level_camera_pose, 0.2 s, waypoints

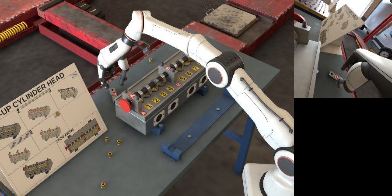R -139 1095 1257, 1 100 -1, -95 1 -30, 22, tips 22 36 177, 21 97 178, 9 61 106, -14 57 94, -30 56 85. Base. Camera 1178, 0 68 73, 100 0 0
R465774564501600499405501470022t500500500i500500500m500500500r500500500l500500500 B500500500

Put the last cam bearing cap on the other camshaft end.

R465780564500600500405500469023r500500501l501500501
